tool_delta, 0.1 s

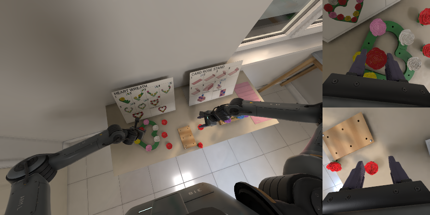R 286 786 192, -30 95 -1, -5 0 100, 57. L -145 806 135, 13 94 32, 92 0 -39, 44. Base. Camera 893, 0 93 36, 100 0 0

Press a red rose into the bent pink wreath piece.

R500500500 L500499500500500500490 B500500500
